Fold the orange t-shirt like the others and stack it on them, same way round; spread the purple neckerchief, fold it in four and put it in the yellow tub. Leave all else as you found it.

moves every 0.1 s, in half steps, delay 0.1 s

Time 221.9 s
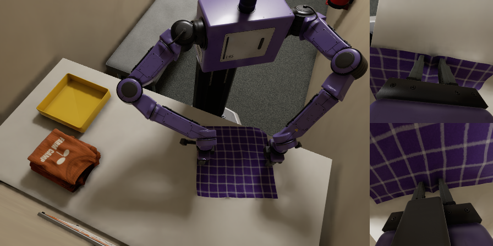C561 R523769355499600500498500400037e452687388 L600769353500600500498500400039e641655396

hold
L500506500500500500490
hold
L500506498500500500510
hold
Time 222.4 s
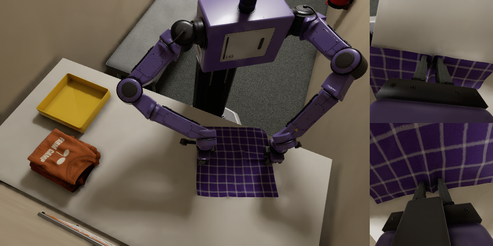C561 R523769355499600500498500400033e452687388 L600769353501600500498500400031e641655396

L500504500
hold
L500506500
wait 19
R500508500
hold
R500506500
hold
hold
hold
hold
hold
hold
hold
hold
hold
R500508500
hold
R500506500
hold
hold
hold
hold
hold
hold
R500508500
R500508500500500500494 L500506500500500500492
R500506500
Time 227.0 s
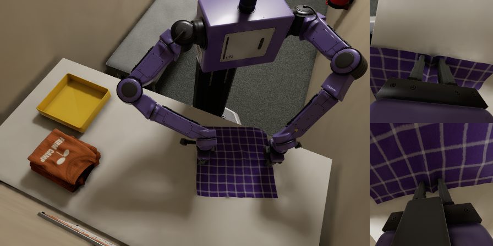C561 R523769355499600500498500400033e452687388 L600769353501600500498500400034e641655396

hold
hold
R498508498500500500494 L500506500500500502496
hold
R498506500500500500490 L502506500500500500490
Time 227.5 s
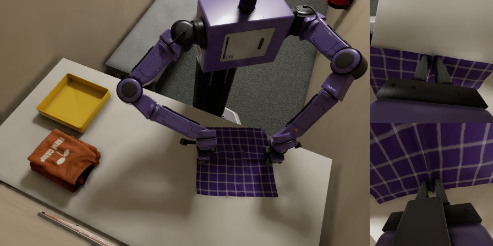C561 R523769355499600500498500400022e452687388 L600769353500600500498500400023e641655396

R500506500500500500490 L500506500500500500490
R500506500500500500494 L500506498500500500493
R500508500500500500494 L500506498500500500493
hold
hold
